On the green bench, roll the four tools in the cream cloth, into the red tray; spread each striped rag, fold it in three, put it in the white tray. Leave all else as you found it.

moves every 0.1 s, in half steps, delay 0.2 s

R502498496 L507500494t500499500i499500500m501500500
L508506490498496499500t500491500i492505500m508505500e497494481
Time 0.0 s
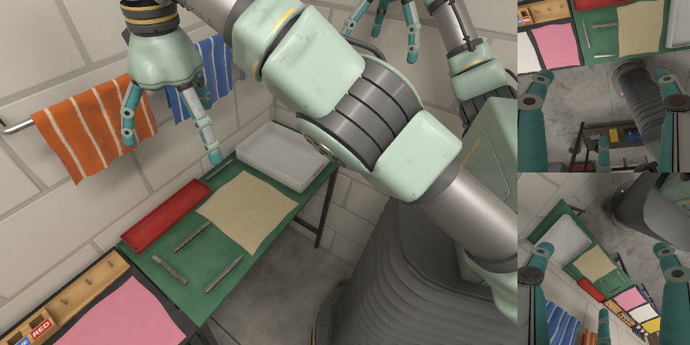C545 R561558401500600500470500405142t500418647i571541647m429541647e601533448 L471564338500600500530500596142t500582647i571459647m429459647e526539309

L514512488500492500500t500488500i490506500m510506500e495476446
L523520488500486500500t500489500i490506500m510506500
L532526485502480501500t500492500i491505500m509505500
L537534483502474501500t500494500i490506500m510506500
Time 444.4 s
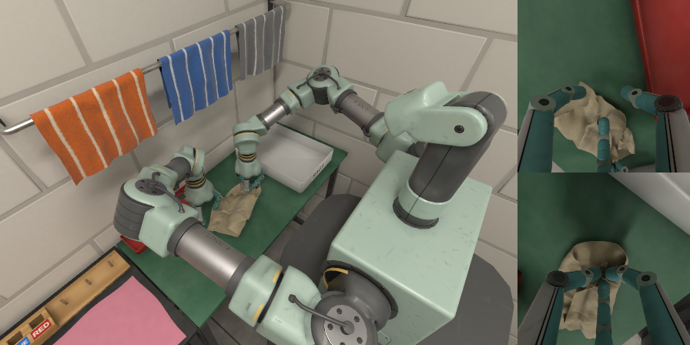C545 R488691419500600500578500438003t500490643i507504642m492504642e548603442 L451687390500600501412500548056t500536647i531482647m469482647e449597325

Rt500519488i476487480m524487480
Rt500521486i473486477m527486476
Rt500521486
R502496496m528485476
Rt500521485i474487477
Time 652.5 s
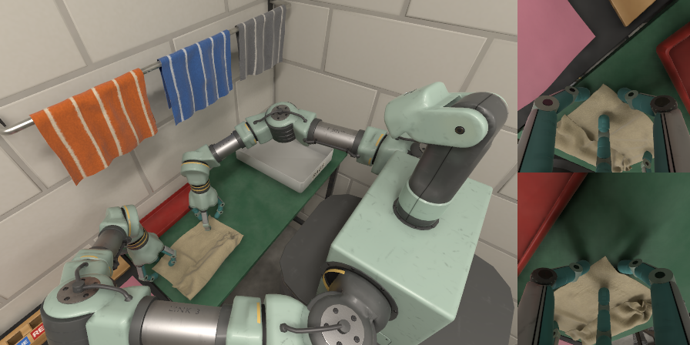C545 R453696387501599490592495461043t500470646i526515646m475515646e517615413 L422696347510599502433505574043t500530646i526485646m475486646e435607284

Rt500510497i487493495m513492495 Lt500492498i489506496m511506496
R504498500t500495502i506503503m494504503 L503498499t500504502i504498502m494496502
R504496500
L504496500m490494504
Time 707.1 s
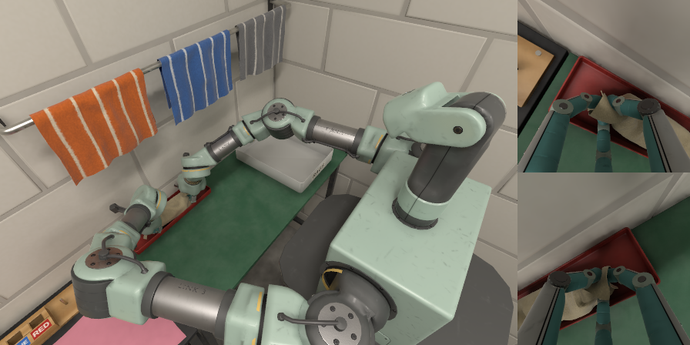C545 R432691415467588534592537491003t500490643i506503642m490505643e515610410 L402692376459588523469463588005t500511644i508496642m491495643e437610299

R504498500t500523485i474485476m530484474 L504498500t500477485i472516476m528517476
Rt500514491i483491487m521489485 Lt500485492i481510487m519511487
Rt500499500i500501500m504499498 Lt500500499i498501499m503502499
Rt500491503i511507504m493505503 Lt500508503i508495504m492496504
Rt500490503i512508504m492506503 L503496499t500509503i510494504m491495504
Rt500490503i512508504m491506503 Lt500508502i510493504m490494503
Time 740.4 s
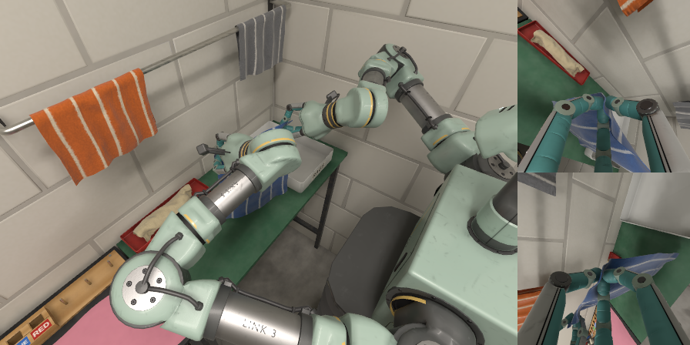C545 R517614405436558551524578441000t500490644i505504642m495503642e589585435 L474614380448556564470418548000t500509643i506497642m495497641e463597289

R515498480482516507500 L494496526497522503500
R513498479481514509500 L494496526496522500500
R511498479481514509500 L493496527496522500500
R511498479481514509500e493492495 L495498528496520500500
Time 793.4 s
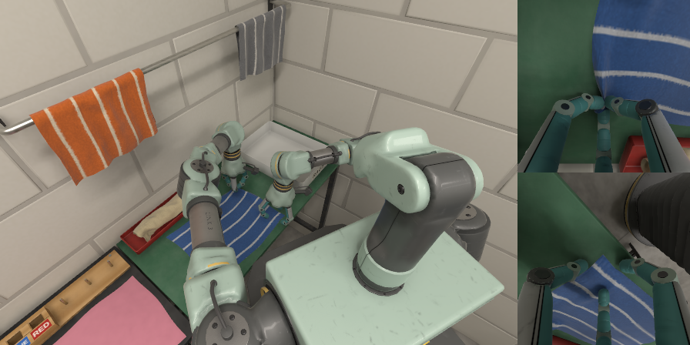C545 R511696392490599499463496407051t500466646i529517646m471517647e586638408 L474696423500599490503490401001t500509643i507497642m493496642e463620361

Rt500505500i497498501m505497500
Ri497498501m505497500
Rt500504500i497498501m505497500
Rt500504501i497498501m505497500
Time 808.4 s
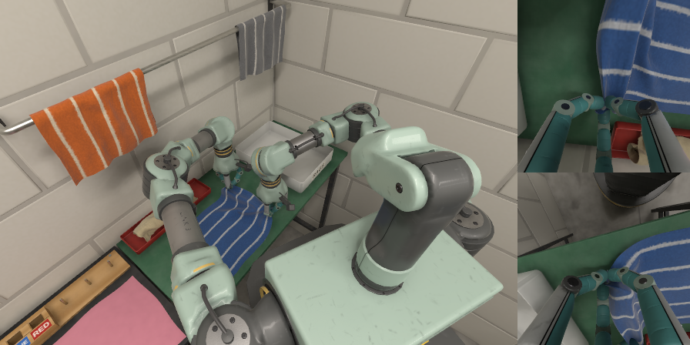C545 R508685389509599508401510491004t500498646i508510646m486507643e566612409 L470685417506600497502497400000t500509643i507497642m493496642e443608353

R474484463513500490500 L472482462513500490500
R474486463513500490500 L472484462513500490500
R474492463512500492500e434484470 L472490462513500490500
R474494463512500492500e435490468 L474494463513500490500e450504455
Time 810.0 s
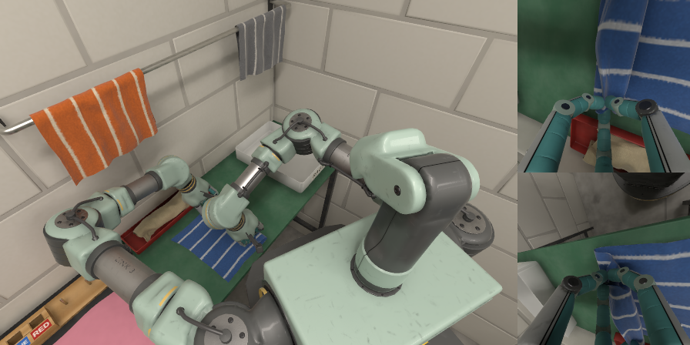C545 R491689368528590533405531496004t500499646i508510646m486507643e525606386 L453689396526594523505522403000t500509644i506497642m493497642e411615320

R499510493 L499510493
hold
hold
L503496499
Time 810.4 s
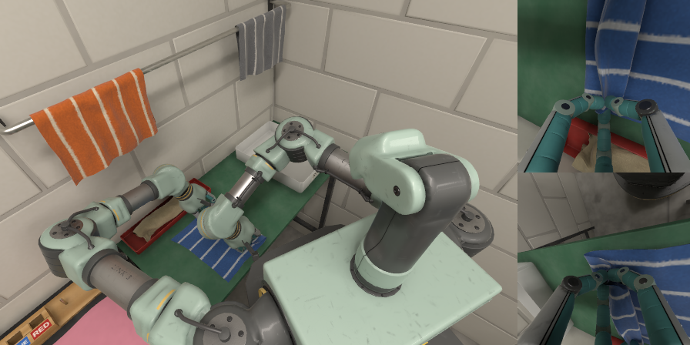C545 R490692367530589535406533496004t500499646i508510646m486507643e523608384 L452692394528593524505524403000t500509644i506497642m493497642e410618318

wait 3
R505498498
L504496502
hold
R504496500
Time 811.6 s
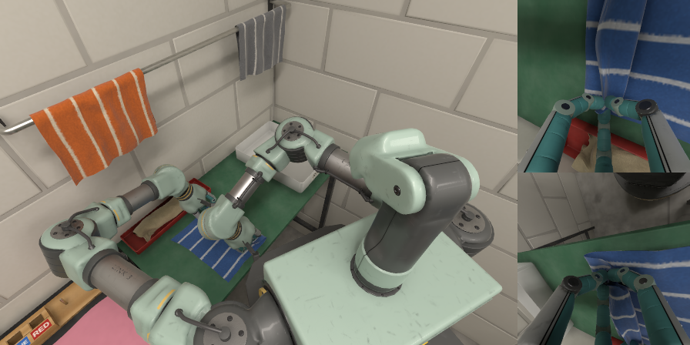C545 R490692367530589535406533496004t500499646i508510646m486507643e523608384 L452692395528593524505524403000t500509644i506497642m493497642e410618318

R507488505509500495500 L507488505512500492500
R508484508509500493500e489496489 L508484506513500490500
R511482511512500492500 L510482508516500487500
R512482514513500490500 L511482509520500484500
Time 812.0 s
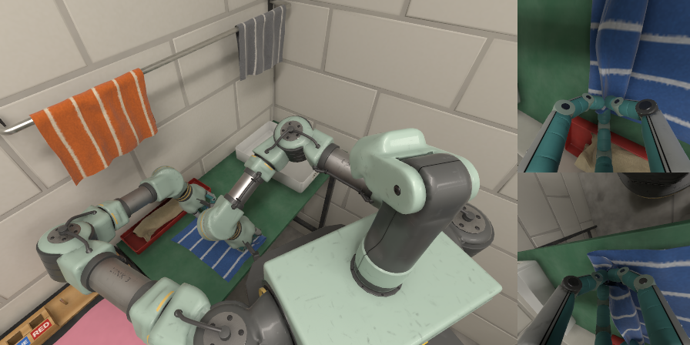C545 R491691368532587538406535497004t500499646i508510646m486507643e522606383 L453691396531590529506529405000t500509644i507497642m493497642e409619316

R512486512515500489500 L513486510522500483500
R511488511515500489500e481502479 L511490509522500483500
R510492508515500489500e484510482 L510494508521500485500
R510496508515500489500e484516482 L511496509521500485500
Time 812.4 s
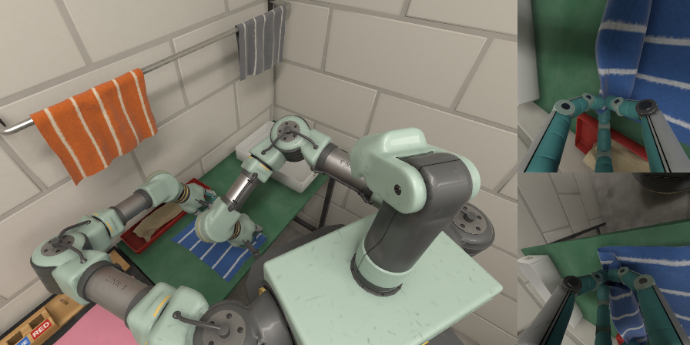C545 R493688370537581545409541501004t500499646i508510646m486507643e519604380 L454689398540583540509539409000t500509644i506497642m493497642e407623311

R511500509516500487500e483514480 L511498509521500485500
R511502509516500487500e483518480 L511500509522500483500
R510502508516500487500e488528486 L510500508520500484500
R508502506514500488500e492538492 L507502505519500486500
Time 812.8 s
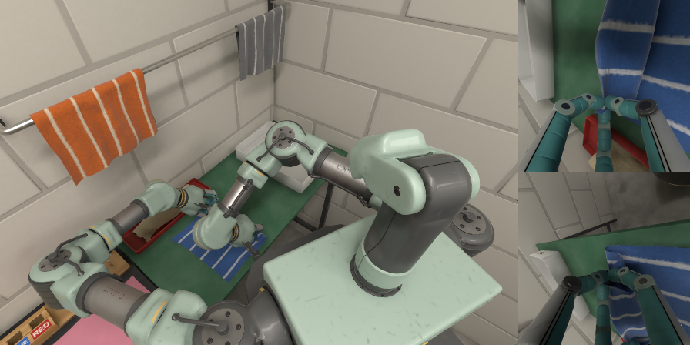C545 R494688372543574552412547505004t500499646i508510646m486507643e516606377 L456688400547573549513549414000t500509644i507498642m493497642e406628306

R507502505512500492500e496542498 L507502505515500489500
R506502502509500495500e500536500 L506502502512500492500e503522493
hold
L504498500
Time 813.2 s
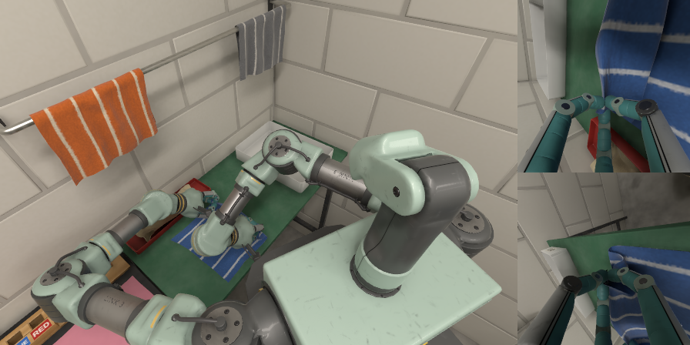C545 R495689373547568557415552508004t500499646i508510646m486507643e515612376 L457689401552565556517556419000t500510644i507498642m493497642e406634303

hold
hold
hold
R503498499
hold
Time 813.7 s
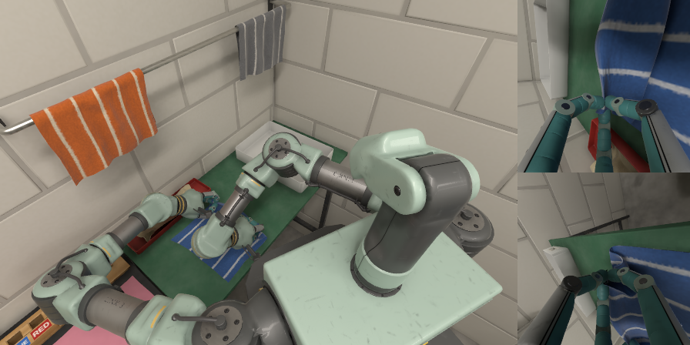C545 R495689374547567558415552509004t500499646i508510646m486507643e515613376 L457689401552564557517557420000t500510644i507498642m493497642e406634303

L504498500
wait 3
R507492503 L507490503
R511486509 L512484507
R517478516 L517478516497500501500
R521474522 L521474522
R527472529 L527472529497500503500
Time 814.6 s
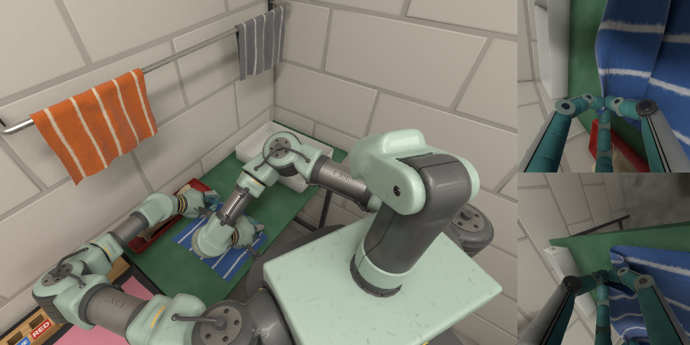C545 R496688374547567558415552509004t500499646i508510646m486507643e516611377 L458688402552564557518557420000t500510644i507498642m493497642e406633305

R529474534498500499500 L528474531496500505500
R530480537e536494539 L531478535494500504500
R530486537497500501500 L530484537494500504500
R532494537 L534492538494500504500
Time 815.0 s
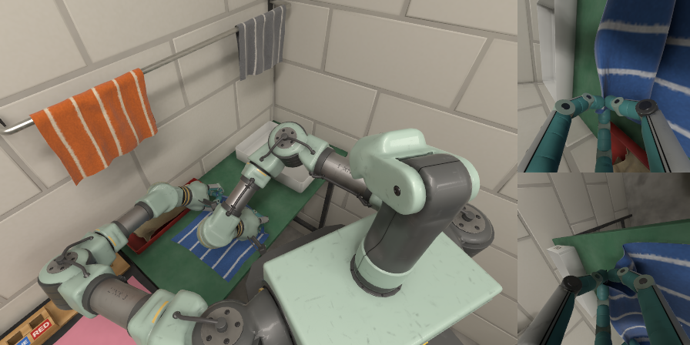C545 R501684380547567557415552508004t500499646i508510646m486507643e521607383 L463684408551566555516555418000t500510644i507498642m493497642e408630311

R536498539499500502500 L536496539493500506500
R536502539497500503500 L536500539493500506500
R536504539 L536502539493500506500
R532508537497500503500 L532508537493500506500
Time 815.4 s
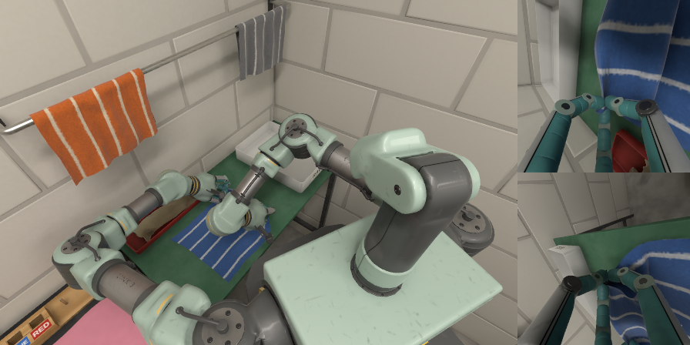C545 R505683386546568557415551508004t500499646i508510646m486507643e528607389 L467683414550569552515552416000t500509644i507498642m493497642e413628321

R531512535497500503500 L531512535493500506500
R526518531497500503500 L526518531493500506500
R524524525497500503500e540542528 L524522525495500507500
R518524519497500503500e536538524 L518522519496500505500
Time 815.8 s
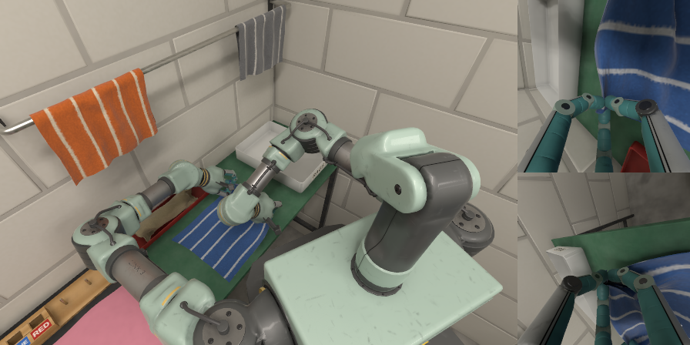C545 R510685393545570555414550507004t500499646i508510646m486507643e536610395 L472685421548573549513549414000t500509644i507498642m493497642e418628329

R514520513e529532519 L514520513
R508510506
L506504500499500502500
hold
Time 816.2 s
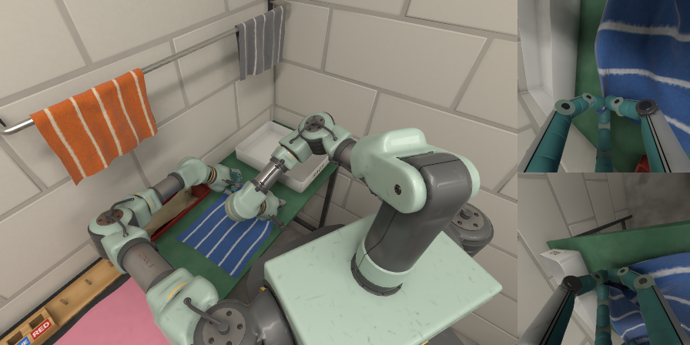C545 R513690396544572553413549506004t500499646i508510646m486507643e540615398 L475690424546575547512547413000t500509644i507498642m493497642e421630333

R503496499
hold
hold
R503498499499500502500
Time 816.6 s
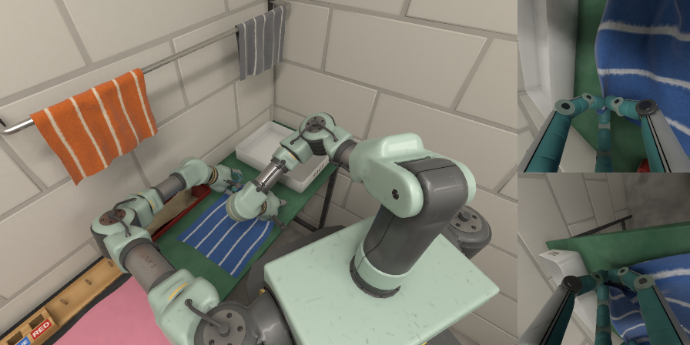C545 R513690396544572554413549506004t500499646i508510646m486507643e540615398 L475690424546576547512547412000t500509644i507498642m493497642e422629333

hold
L501498498
hold
hold
hold
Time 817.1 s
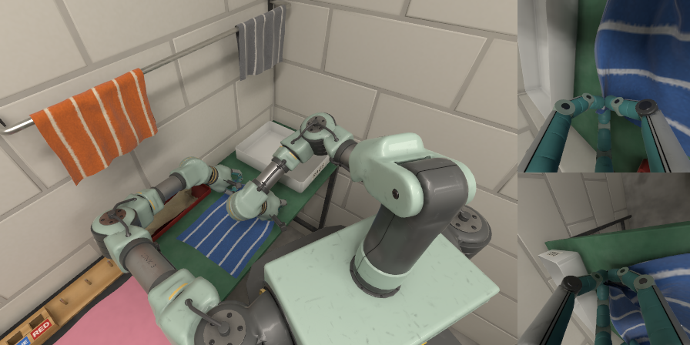C545 R513690396544573553413548505004t500499646i508510646m486507643e540615398 L475690424546576547512547412000t500509644i507498642m493497642e422630333

R500498496 L499496493
R496496490503500499500 L494496489503500499500
R491496481503500497500 L489494480506500496500
R487494475504500495500 L485494474507500494500
R482494471504500495500 L481492468509498493500
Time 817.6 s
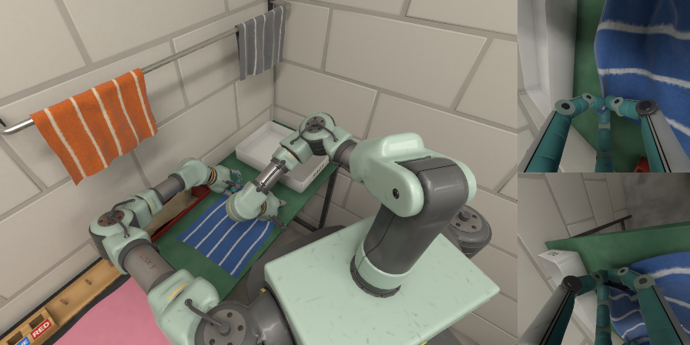C545 R512690395544572554413549506004t500499646i508510646m486507643e538614397 L474690422547574548513548413000t500509644i507498642m493497642e420630331

R481494468506500496500 L478492465509500493500
R480496465506500496500 L476494464509500493500e476510455
R481498464506500496500 L477496462509500493500
R479498463 L478496465509500495500
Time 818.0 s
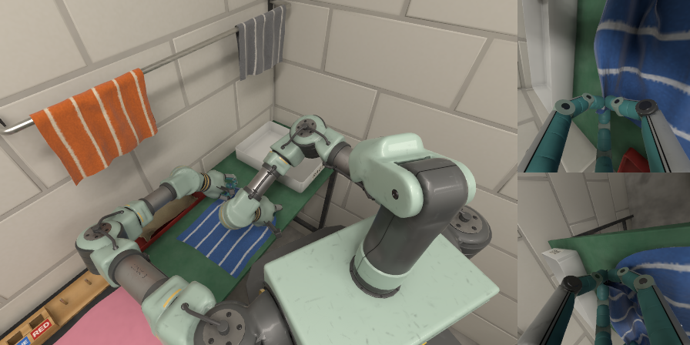C545 R509689390546569556414551507004t500499646i508510646m486507643e531613392 L470689417549570551515552416000t500509644i507498642m493497642e415632323

R479500463 L479500463509500495500
R481498464e470508472 L479498463506500496500
R480498465503500499500e474510474 L477498462506500496500
R480500465 L480498465506500496500
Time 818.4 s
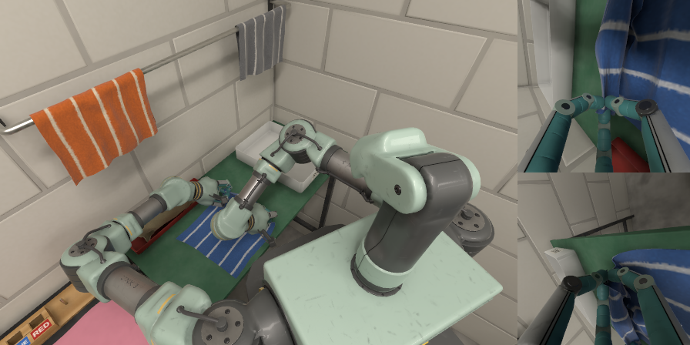C545 R505689384547567557415552508004t500499646i508510646m486507643e525612386 L466689411552566555517555418000t500510644i507498642m493497642e411634315

R482500466 L481500468
R486500472 L487500475503500497500
R491498479 L489498480
R496498490 L497498488
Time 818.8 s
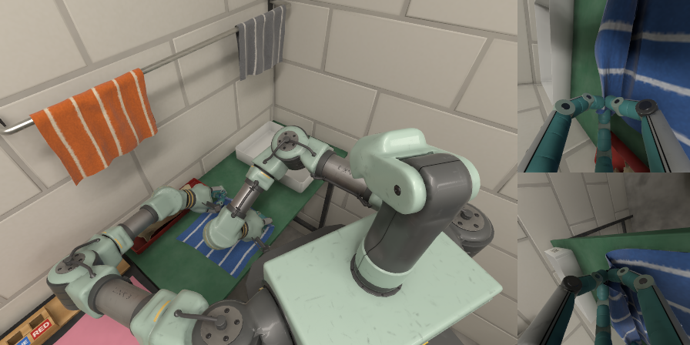C545 R501690379547566558415553509004t500499646i508510646m486507643e520613381 L462689406553563557518557420000t500510644i506498642m493497642e408635308

R500498496
hold
hold
R500500494 L502498496
R499500491 L499500493
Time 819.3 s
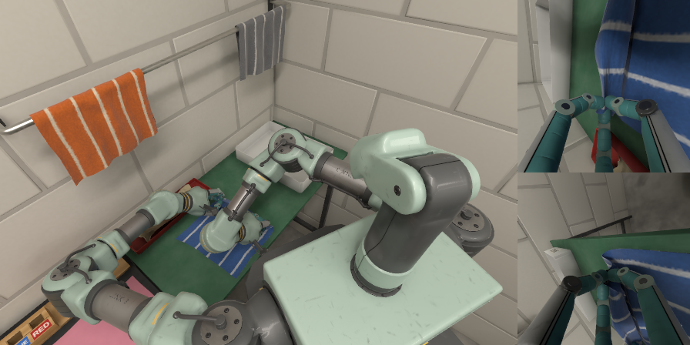C545 R500690378547567558415553509004t500499646i508510646m486507643e519613380 L461689405553563557518557420000t500510644i506498642m493497642e407635306

R497502488 L497502488503500499500
R494502484 L495504485
R493504482 L492504484
R491502481t500528477i466475466m528485478 L491502481t500476483i472515476m528515475
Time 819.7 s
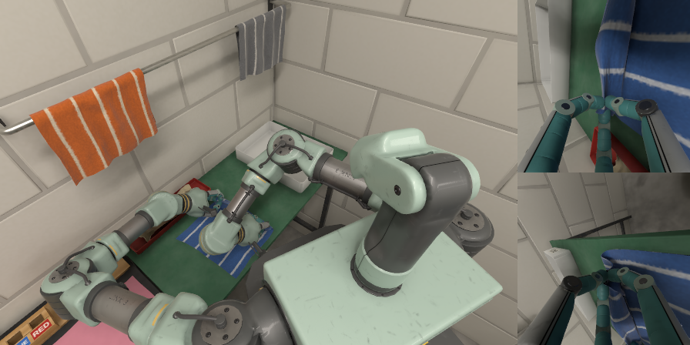C545 R499690376547567558415553509004t500499646i508510646m486507643e518614379 L460690403553562557518558420000t500510644i507498642m493497642e407636305

R491500481497498501500t500516487i476481479m520490487 L491500481497498503500t500486490i482509486m518510485
R491496481496498505500t500489498i501495495m501501499 L491496481496500505500t500507500i504496500m497497499
R491494481493500506500t500470501i519506500m486509503 L491494481493500506500t500522503i521486505m480487504
R491494481492500508500t500470501i523509501m484513505 L491494481493500506500t500524503i524484505m477485504
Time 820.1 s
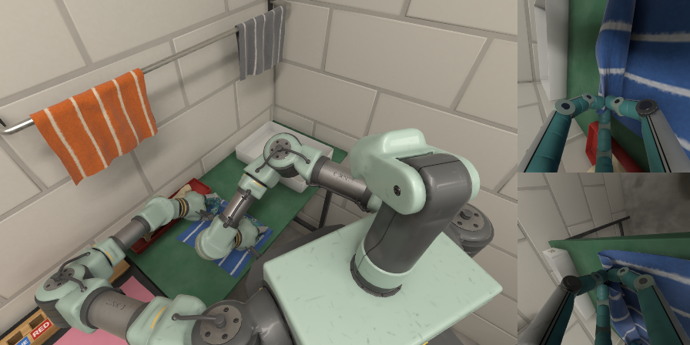C545 R497691373547567557415552508005t500496645i508509646m486505642e516614377 L458691400553563557518557420002t500511644i507498641m492497642e406636302

R490494483493500506500t500474502i522511503m483511505 L493494482491500505500t500520502i522486504m478486504
R492494484493500506500t500490500i511505501m492505502 L492494484493500506500t500508500i510494501m490494501
R492492484493500506500t500498500i503502500m498501500 L494492484493500506500t500501500i502498500m497498500
R492492484492500508500 L493492482492500508500
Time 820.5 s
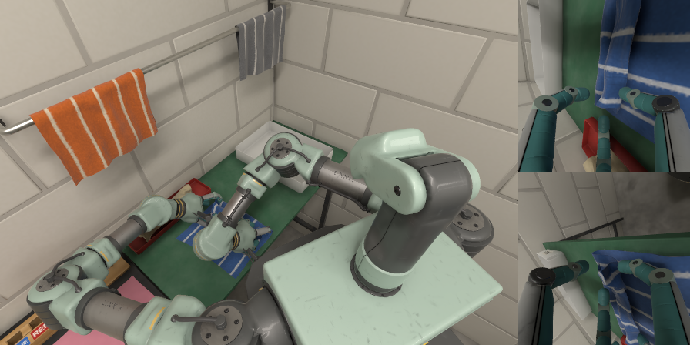C545 R495690370544571554413549506054t500465646i530517646m470517647e516614377 L456690397551567554516554417054t500535646i530483646m470482646e405633301

R491492485492500508500i499500500 L494490484492500508500m501501500
R493492486491500507500e509510510 L494490484493500506500
R494492484491500505500e506508507 L494492484493500506500i500501500
R494490484491500505500e506508507 L494490484491500505500
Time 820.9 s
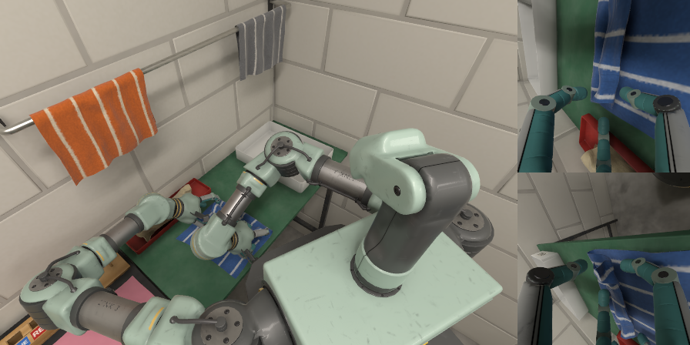C545 R493690367541576551411546503053t500466646i530517646m471517647e517614378 L454690394548571551514551415053t500534646i530482646m470483646e404630300

R494492484493500506500 L494492484491500505500
R493490486493500506500 L494490484493500506500
R493490486493500506500 L493488486493500506500
R493488486492500508500 L493488486493500506500
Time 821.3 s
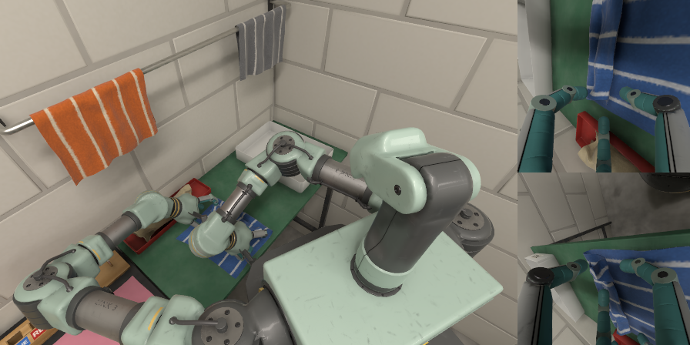C545 R491689364539579547410543501052t500466646i530517646m471517647e518614379 L452689392546575548513548413052t500534646i530483646m470483646e403627299

R495488487492500508500 L495488487493500506500
R495488487493500506500 L495488487493500506500
R497488488493500506500 L497488488493500506500
R496490490494500504500 L496488490493500506500
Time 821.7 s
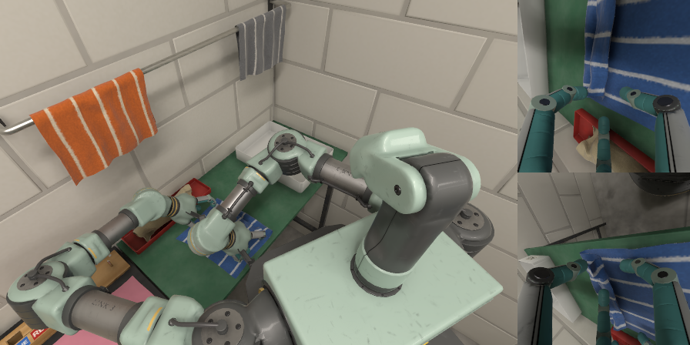C545 R489687362535583544408540499052t500466646i530517646m471517647e518614380 L451687390543578545511545411052t500534646i530483646m470483646e403625299

R497490492494500504500 L498488490
R499492493 L499490493497500503500
R502494496497500503500
R502496496
